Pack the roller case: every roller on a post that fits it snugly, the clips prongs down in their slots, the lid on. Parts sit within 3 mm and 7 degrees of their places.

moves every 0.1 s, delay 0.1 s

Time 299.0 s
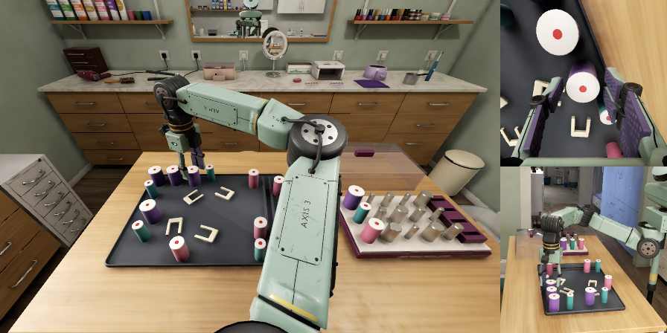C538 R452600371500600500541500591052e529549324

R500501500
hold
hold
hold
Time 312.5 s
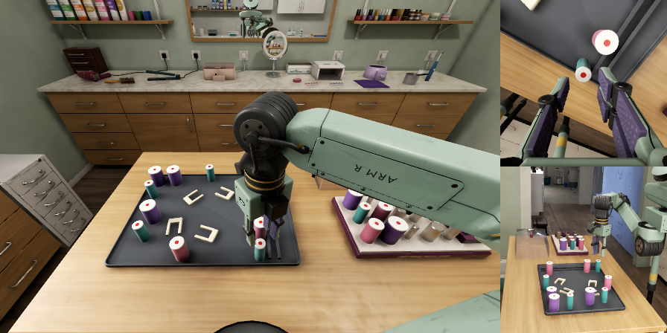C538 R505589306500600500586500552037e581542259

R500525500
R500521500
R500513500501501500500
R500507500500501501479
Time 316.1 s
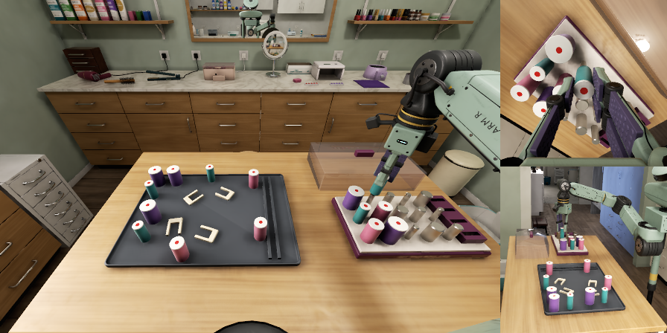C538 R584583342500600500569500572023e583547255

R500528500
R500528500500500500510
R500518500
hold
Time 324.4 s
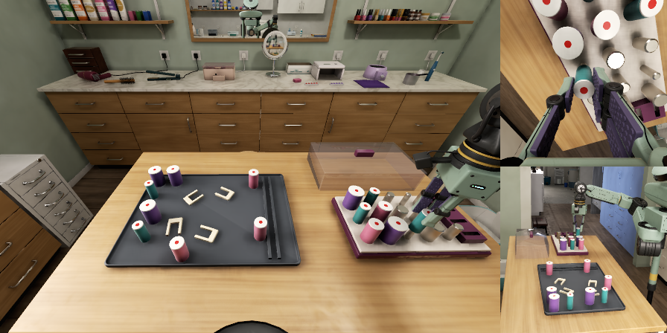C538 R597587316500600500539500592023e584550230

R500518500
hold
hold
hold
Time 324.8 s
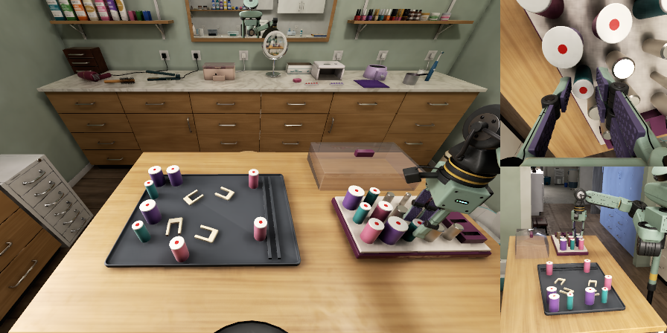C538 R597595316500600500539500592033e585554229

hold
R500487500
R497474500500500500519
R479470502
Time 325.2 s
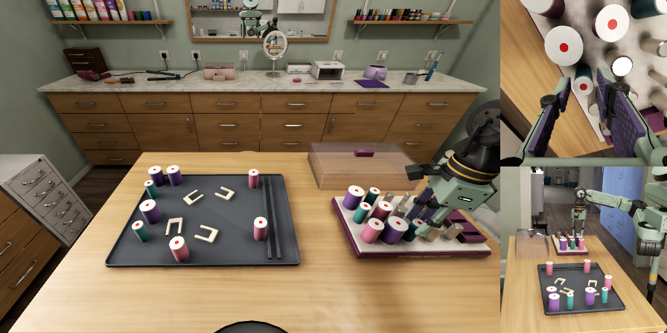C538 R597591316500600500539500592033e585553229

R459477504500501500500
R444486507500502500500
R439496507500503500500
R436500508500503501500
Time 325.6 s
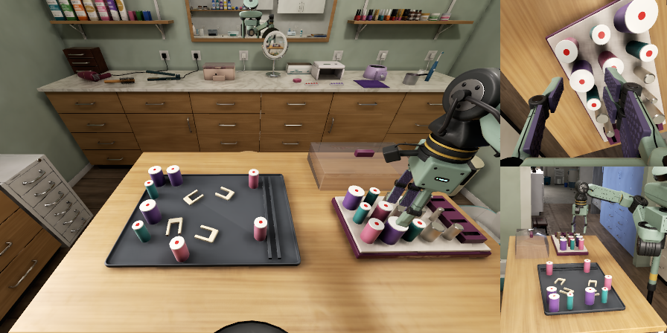C538 R579583318501600500541499591052e583546230

R437501507500503501500e500495517
R437501507500503501500e502498523
R437502507500504501500e503502530
R437501507500505501500e501500535
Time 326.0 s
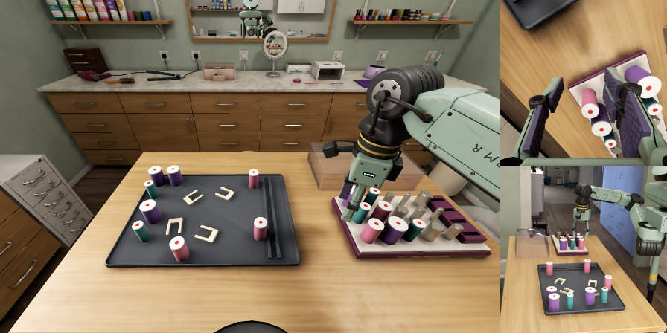C538 R551583321501600500545499589052e582543237

R437501507500506501500e500501541
R437501507500506501500e496498545
R437502507500506501500e492497549
R437502507500506501500e487495551
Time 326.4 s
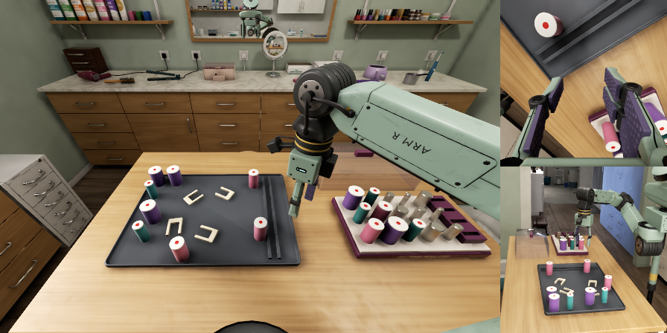C538 R524583323501600500553499585052e581542254

R435501508500506501500e483495556
R437501507500506501500e478496556
R437501507500506501500e473500559
R438501507500505501500e468502558
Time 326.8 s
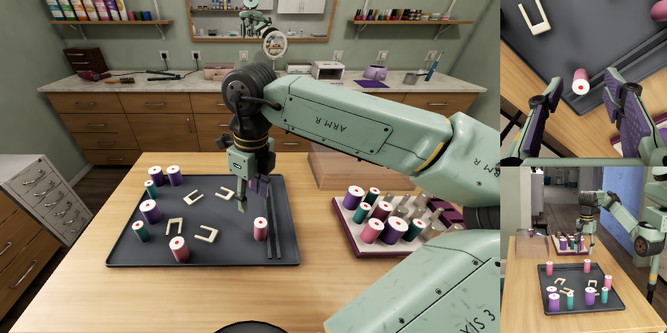C538 R497584326501600500560499580052e574539277

R435501508500505501500e461502558
R437502508500505501500e457506555
R436501507501504501500e452503549
R436501508501503501500e448501543
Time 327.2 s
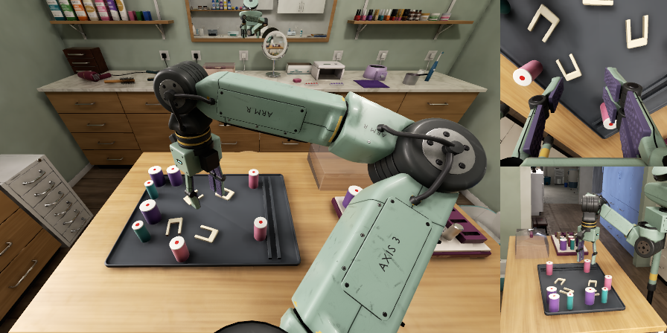C538 R470584329501600499566500575052e557540302

R436501508501503501500e445505540
R437503508e444504533
R441506507500502501500
R454509505
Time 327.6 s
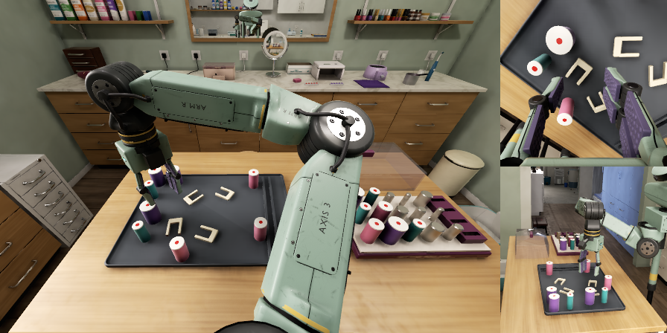C538 R442585332501600500569500573052e533541319

R469512504
R485509503
hold
hold
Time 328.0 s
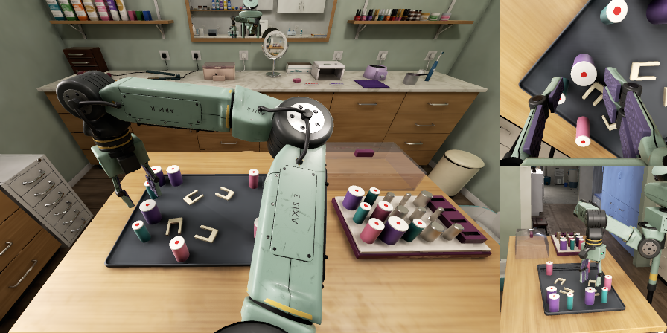C538 R431589333501600499570500572052e520541324

hold
R500512501
R500523501
R501526501
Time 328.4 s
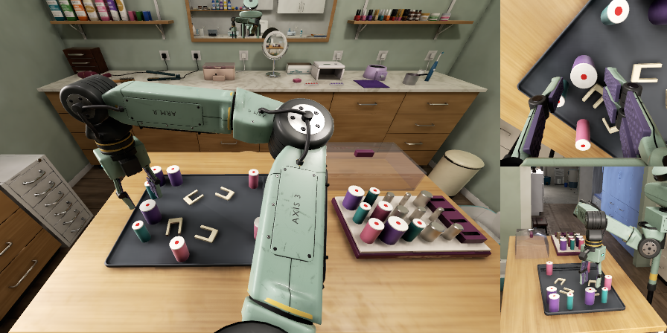C538 R431592334500600500570500572052e520542324

R500521500
R500513500
R500507500500500500479
R500504500
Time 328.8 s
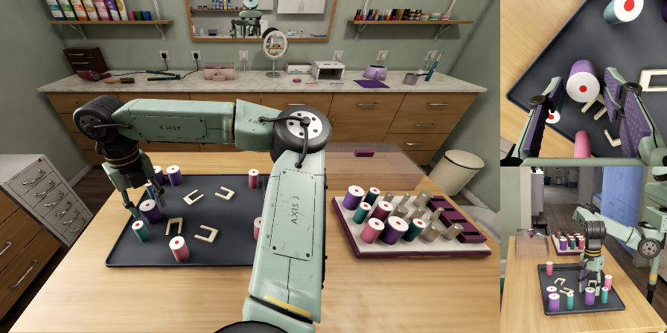C538 R431600334500600500570500572052e521545325

R500502500
hold
hold
R500486500
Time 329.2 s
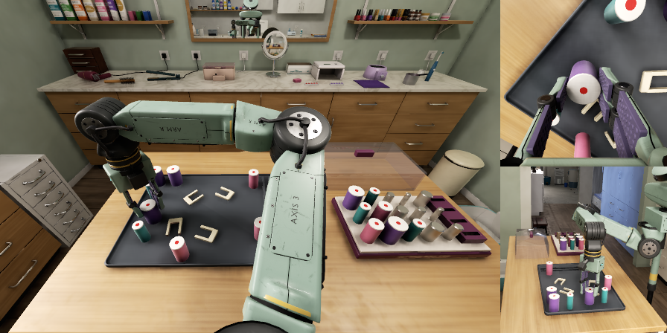C538 R431601334500600500570500572039e521546325

R501469500
R503452500500500500490
R510444500
R531457499
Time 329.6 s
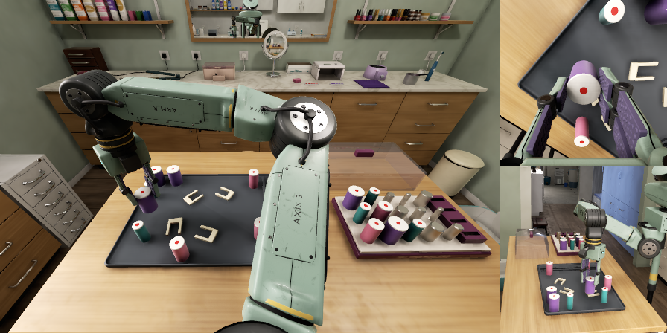C538 R432586334500600500570500572038e521541323

R552474498
R565489498e555507480
R568497498e557514478
R568500498e556517474
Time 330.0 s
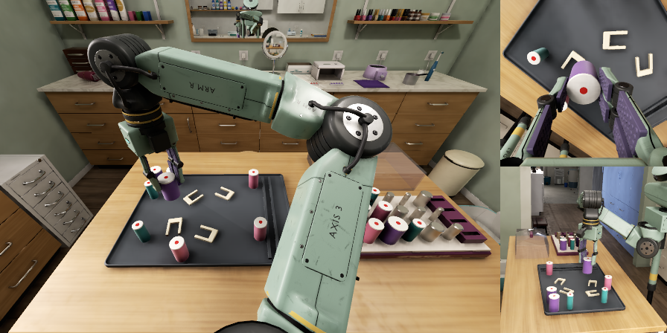C538 R454575333499600500570500572038e536538316

R568501498e553518470
R567501498e548513464
R568501498e546505454
R569501498e543503449
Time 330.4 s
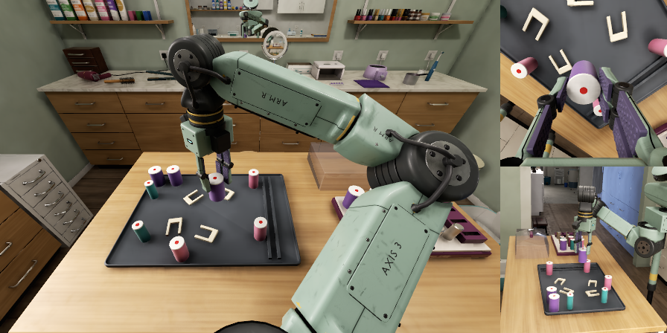C538 R483575332499600500570500572038e559545303

R568500497e537503447
R567501498e530497443
R568501498e525498443
R568500498e519497445
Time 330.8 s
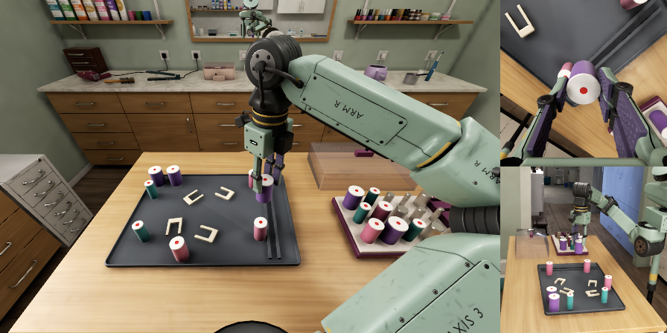C538 R511576331499600500570501572038e576545280

R568500498e515501451
R567500497e509497455
R567500498e507502463
R567500498e503497466
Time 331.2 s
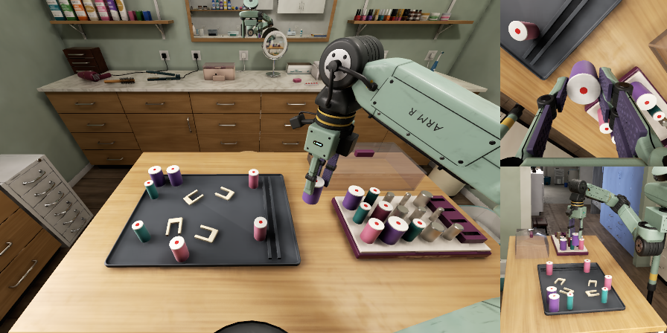C538 R540576330499600500570501572038e582545259

R568501498e501496471
R566500498
R567500498e503506487
R566501498e498495489
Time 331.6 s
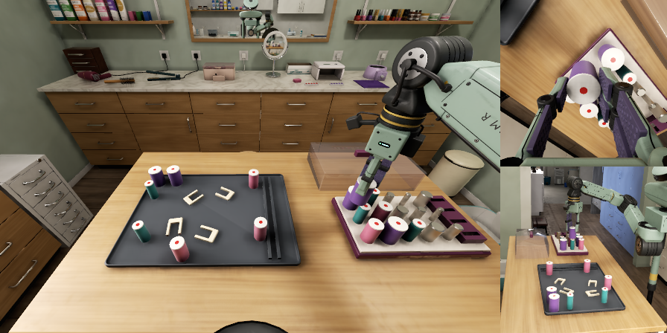C538 R569576330499600500569501572038e584546247

R563501499e498496493
R553503499e500501499
R536507500
R519505500
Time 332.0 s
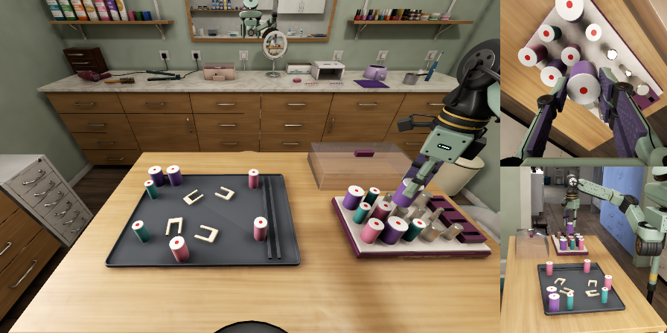C538 R594576329499600500570501572038e583545244

hold
hold
hold
R499510501
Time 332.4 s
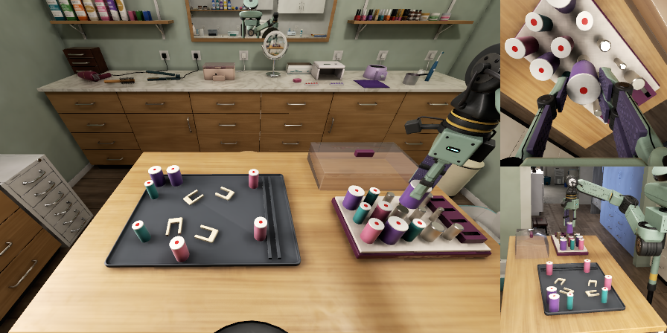C538 R597577329500600500570500572038e584546245

R499520501
R499526500
R500526500
R500527500
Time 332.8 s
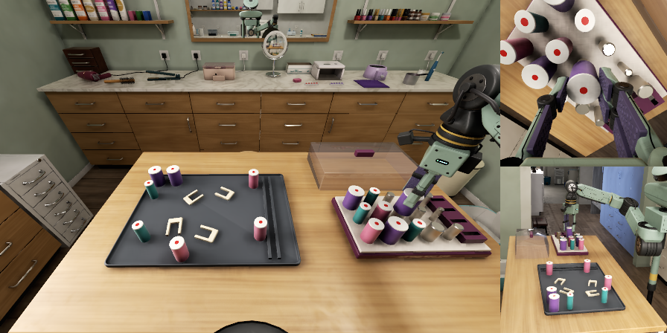C538 R596586329500600499570500572038e585549243

R500528500501500500510
R500518500
hold
R500500500
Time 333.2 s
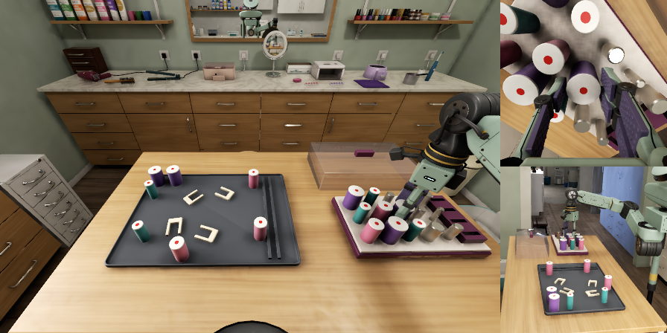C538 R597595329500600500570500572047e587555241

hold
hold
R500485500500500500496
R496472500
R475470498
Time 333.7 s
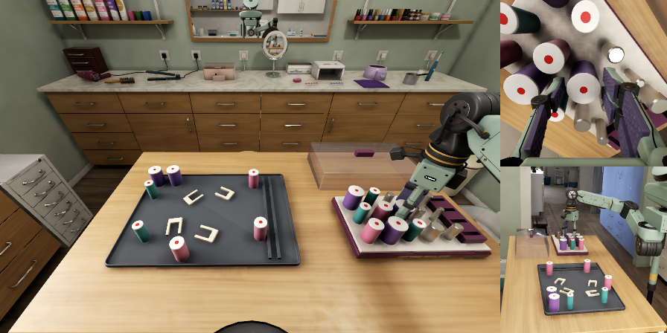C538 R597593329500600500570500572048e586554241

R453478496
R439488494
R434497494
R432501494
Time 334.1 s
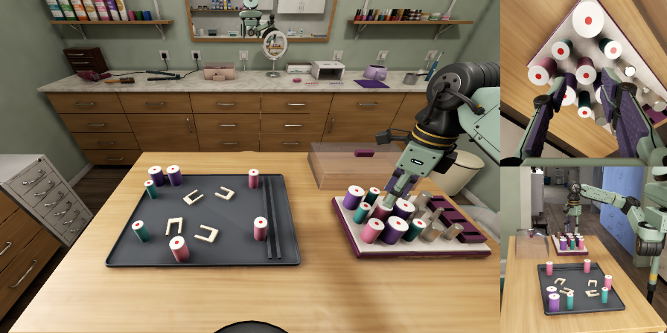C538 R583583328501600501570499572044e584548240

R432502494
R431502494
R431502494e499498521
R431502494e499499527
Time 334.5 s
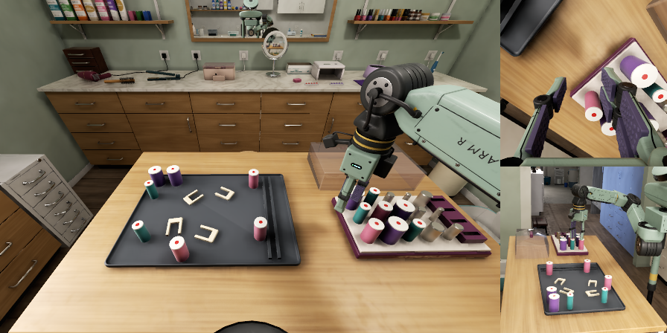C538 R551584325501600501570499572044e583543242

R433503494e498500534
R433504494e496499540
R435506494e491493540
R447510495e491495535
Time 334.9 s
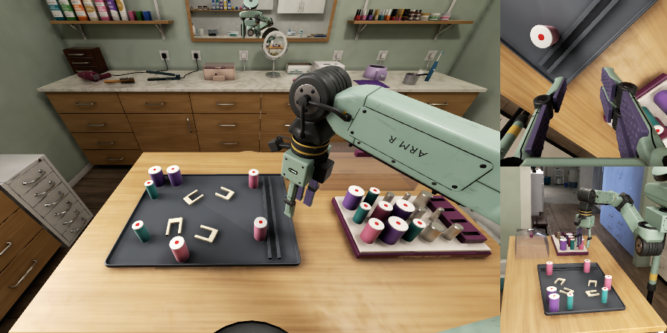C538 R522585322501600501570499572044e581542256

R464513496e496509531
R482510498e500514521
R494504500e501507508
hold
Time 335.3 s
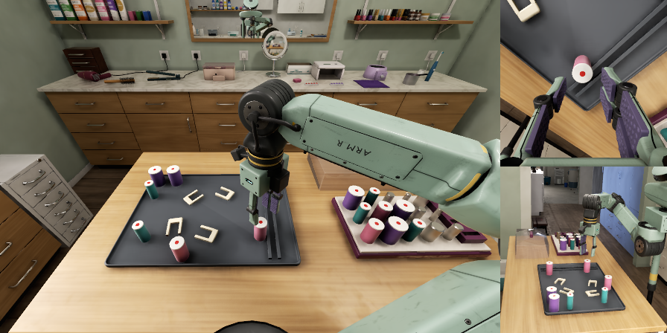C538 R506589320501600500570499572044e579543269

hold
R500512500
R500523500
R500525500
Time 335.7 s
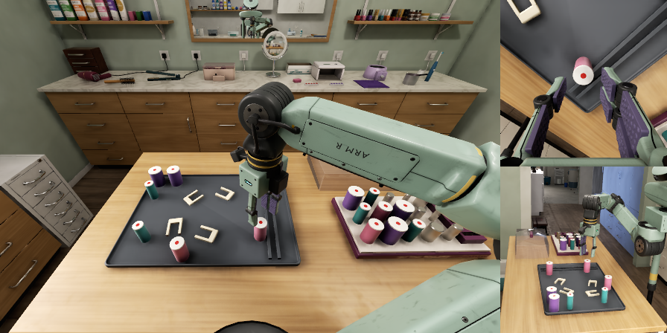C538 R506591320500600500570500572044e579544269

R500521500
R500513500
R500507500500500500479
R500503500
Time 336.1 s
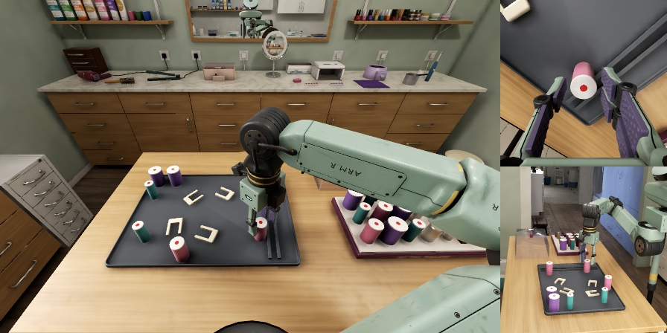C538 R506600320500600500570500572045e580548270

R500502500
hold
hold
hold
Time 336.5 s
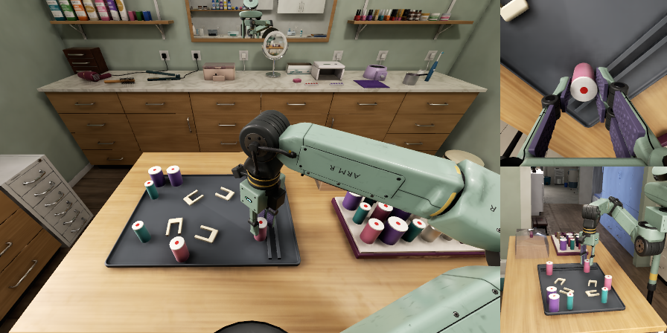C538 R506601320500600500570500572031e581548270

hold
R500486500500500500490
R500469501
R503452501
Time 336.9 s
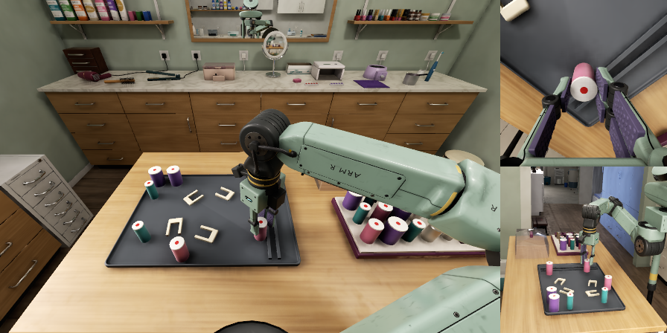C538 R506599320500600500570500572030e580547270

R510446502
R530456507
R549474512
R561489515
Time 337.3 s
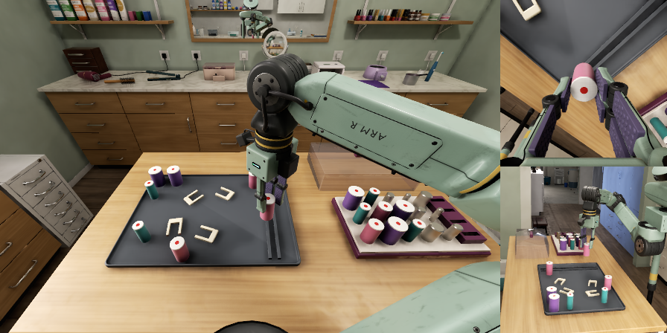C538 R512579322500600500570500572030e579542266

R565497515e508506471
R567500515e505502472
R567500515e502497476
R566501515e500495482
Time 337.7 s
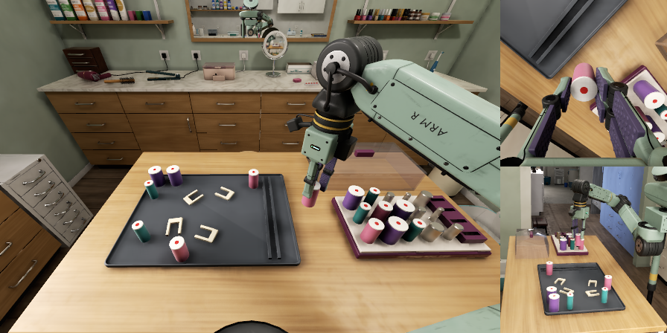C538 R538575328499600500570501572030e583546256

R566501515e501499491
R566501515
R567501515
R565502515e499500508
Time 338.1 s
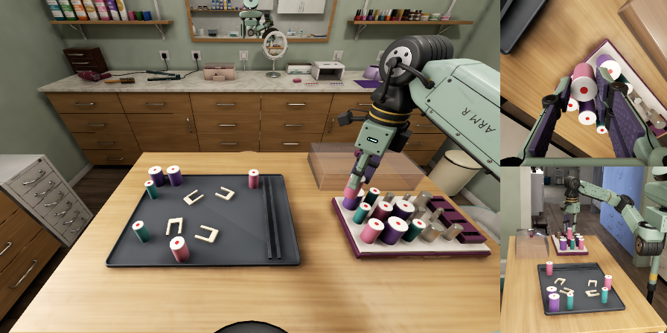C538 R566576335499600500570501572030e584546252

R563502515e495491509
R551504512e496494510
R537505508
R520505504
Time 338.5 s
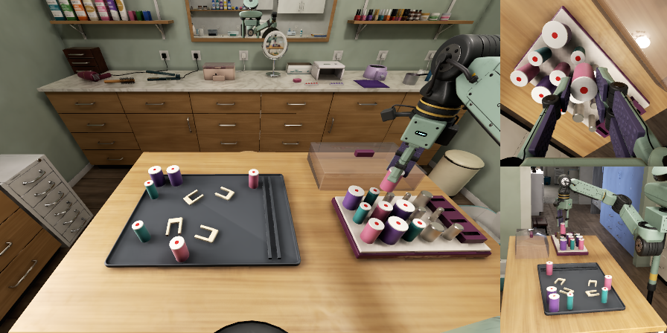C538 R591576341499600500570501572030e583545256

R507502502
hold
hold
R501510500
